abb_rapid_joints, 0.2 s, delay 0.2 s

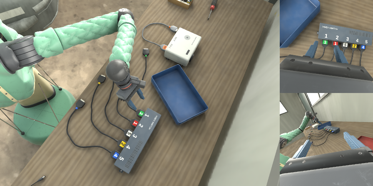R joints 51 34 -29 114 -63 58 -27, 687 -34 248, -7 100 -7, 99 6 -12, 110. L joints -47 76 70 130 -108 95 54, 524 630 153, 45 23 -86, 50 -87 2, 54. Torso joints 458. Camera 821 482 1014, -36 19 -92, 43 90 2
T_ROB_R: MoveAbsJ [50.6,34.3,-29.4,114.4,-63.3,58.4,-27.2], vmax, fine, tool0;
T_ROB_R: g_MoveTo 110.0;
T_ROB_L: MoveAbsJ [-46.8,76.4,70.4,130.4,-107.7,95.3,54.1], vmax, fine, tool0;
T_ROB_L: g_MoveTo 54.0;
Set_torso [457.8];

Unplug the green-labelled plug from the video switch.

T_ROB_R: MoveAbsJ [50.7,34.3,-29.4,114.5,-63.3,58.3,-27.0], vmax, fine, tool0;
T_ROB_L: MoveAbsJ [-46.9,77.3,63.1,130.1,-111.2,94.6,60.2], vmax, fine, tool0;
T_ROB_L: g_MoveTo 51.0;
Set_torso [456.4];
